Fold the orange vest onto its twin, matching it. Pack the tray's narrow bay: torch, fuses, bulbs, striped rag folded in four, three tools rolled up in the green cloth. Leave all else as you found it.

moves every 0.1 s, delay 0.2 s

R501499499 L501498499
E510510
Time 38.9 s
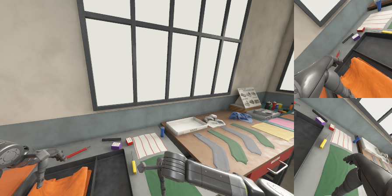C515 R518621337500600500498500600096t515488623i521606624m504606625r487607622l472604602e594592296 L396608336500600500502500400096t515512623i521394624m504394625r487393622l472396602e383610255 E499512

E535535
E568568
E597596
E610609
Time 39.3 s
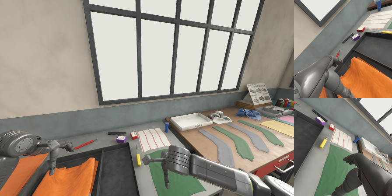C517 R519620334500600500502500600096t515488623i521606624m504606625r487607622l472604602e593591291 L396607338500600500498500400096t515512623i521394624m504394625r487393622l472396602e380609257 E503517

E603602
E577576
hold
hold
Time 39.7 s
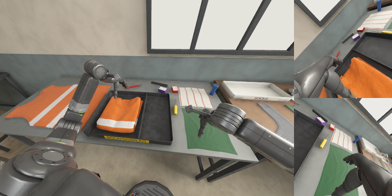C542 R567606317500600500544500590096t515488623i521606624m504606625r487607622l472604602e617578247 L457593372500600500456500410096t515512623i521394624m504394625r487393622l472396602e409595305 E529542

hold
hold
hold
hold
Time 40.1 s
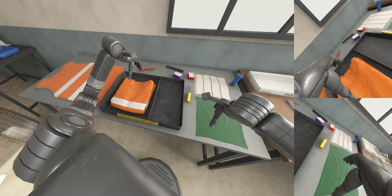C551 R575606308500600500557500582096t515488623i521606624m504606625r487607622l472604602e614577231 L475592378500600500443500418096t515512623i521394624m504394625r487393622l472396602e417595320 E535548

hold
B500502502
B498509507
B495520514
B493531522
B491540530
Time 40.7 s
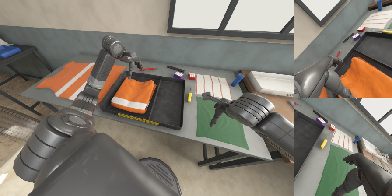C551 R575606308500600500557500582096t515488623i521606624m504606625r487607622l472604602e612577232 L474592379499600500443500418096t515512623i521394624m504394625r487393622l472396602e416595320 E535548

L496501501 B488548536
B487552539
B486556542
B486556542
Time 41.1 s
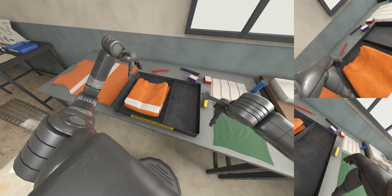C551 R573606317500600500554500584096t515488623i521606624m504606625r487607622l472604602e611577244 L471593384500600500446500416096t515512623i521394624m504394625r487393622l472396602e410595324 E535548

B486556542
B487552539
B488547535
B491538529
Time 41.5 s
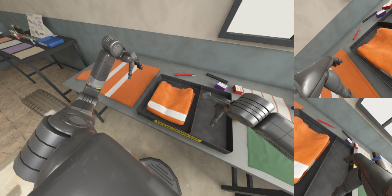C550 R572606317500600500554500584096t515488623i521606624m504606625r487607622l472604602e610577244 L469593384500600500446500416096t515512623i521394624m504394625r487393622l472396602e409595323 E535548

B493530523
B496519515
B498509507
B500504501
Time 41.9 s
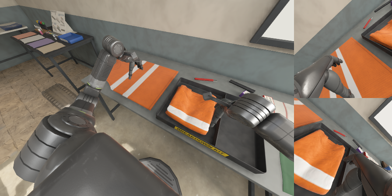C550 R577607314500600499556500583096t515488623i521606624m504606625r487607622l472604602e616578237 L475594383500600500444500417096t515512623i521394624m504394625r487393622l472396602e418596324 E535548

B500507499
B500514500
B500521500
B500527500
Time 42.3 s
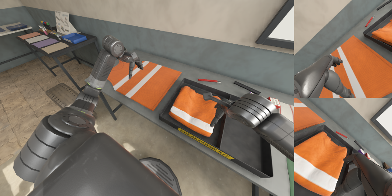C551 R579608308500600500557500582096t515488623i521606624m504606625r487607622l472604602e616579231 L479594379499600500443500418096t515512623i521394624m504394625r487393622l472396602e420597321 E535548

B499533500
B499538500
B500543500
B500548500
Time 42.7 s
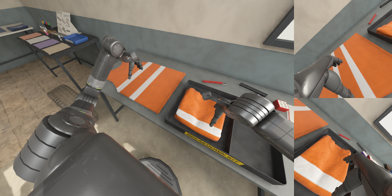C550 R574607313500600500557500582096t515488623i521606624m504606625r487607622l472604602e611579237 L475594384500600500443500418096t515512623i521394624m504394625r487393622l472396602e414596327 E535548

B500551501
B499554501
B499558500
B499560500
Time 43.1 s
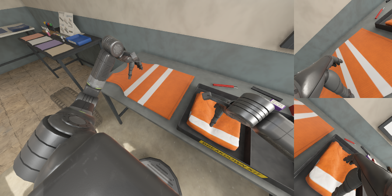C550 R575607313500600500558500582096t515488623i521606624m504606625r487607622l472604602e613579235 L476594384500600500442500418096t515512623i521394624m504394625r487393622l472396602e417596326 E535548

B500562500
B500563500
B499564500
B499563500
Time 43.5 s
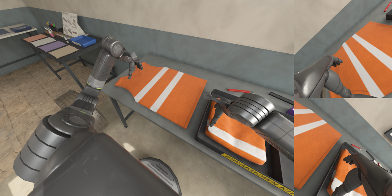C551 R575608312500600500557500582096t515488623i521606624m504606625r487607622l472604602e613580235 L475595383500600500443500418096t515512623i521394624m504394625r487393622l472396602e417597325 E535548

B499563500
B500560500
B500559500
B500556500
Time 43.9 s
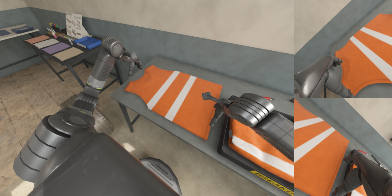C550 R571604312500600500557500582096t515488623i521606624m504606625r487607622l472604602e607576237 L471591383500600500443500418096t515512623i521394624m504394625r487393622l472396602e411593327 E535548

B499552501
B499549501
B500545500
B500540500
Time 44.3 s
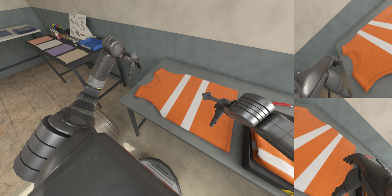C550 R577610316500600500557500582096t515488623i521606624m504606625r487607622l472604602e616581238 L477597387500600500443500418096t515512623i521394624m504394625r487393622l472396602e419599329 E535548

B500534500
B499529500
B499523500
B500517500
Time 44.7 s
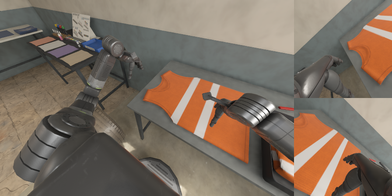C551 R580609310500600500556500583096t515488623i521606624m504606625r487607622l472604602e619580233 L479596380500600500443500418096t515512623i521394624m504394625r487393622l472396602e422598321 E535548

B500511500
hold
hold
hold
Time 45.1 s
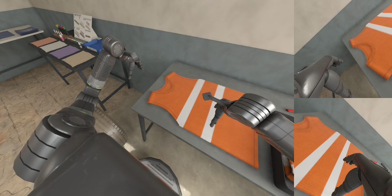C551 R581612308500600500557500582096t515488623i521606624m504606625r487607622l472604602e619584231 L480599379500600500443500418096t515512623i521394624m504394625r487393622l472396602e423601321 E535548

hold
hold
E499500
E484501
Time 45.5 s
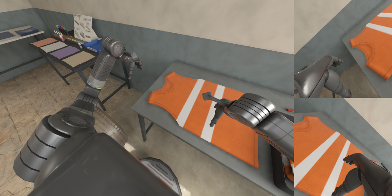C551 R581608310500600500558500582096t515488623i521606624m504606625r487607622l472604602e619580233 L482595381500600500442500418096t515512623i521394624m504394625r487393622l472396602e423597324 E535548

R501499498 L501498498 E455503
E422505
E399506
E393506
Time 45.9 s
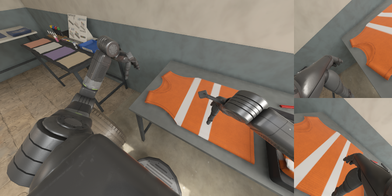C551 R579608312500600500555500584096t515488623i521606624m504606625r487607622l472604602e619580236 L477595381500600500445500416096t515512623i521394624m504394625r487393622l472396602e420597321 E531548

E407505
E438504
hold
hold
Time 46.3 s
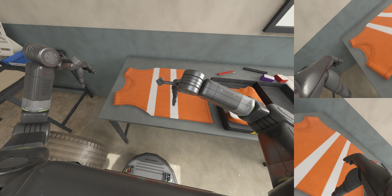C553 R536607336500600500516500599096t515488623i521606624m504606625r487607622l472604602e603579283 L415594357500600500484500401096t515512623i521394624m504394625r487393622l472396602e388596279 E504550

hold
hold
hold
hold
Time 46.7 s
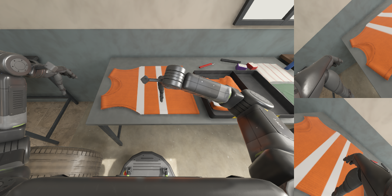C553 R518609339500600500500500600096t515488623i521606624m504606625r487607622l472604602e593581297 L395596340500600500500500400096t515512623i521394624m504394625r487393622l472396602e381599259 E500550

R507499498t500501501i500499501m500498500r500498500l500499501 L506499499t500499500i500501500m500502500r500502500l500501501
R514499496t500507501i500493501m500493500r500493500l500495503 L512500498t500493501i500507501m500507500r500507500l500505503
R523500494t500512501i500488501m500488500r500488500l500492504 L519501498t500489501i500512501m500512500r500512500l500508504
R529500493t500515501i500486501m500488500r500488500l501492504 L523503498t500485501i500514501m500512500r500512500l501508504
R537501492t500513500i500488500m500488500r500488500l501492504 L529507498t500487500i500512500m500512500r500512500l501508504
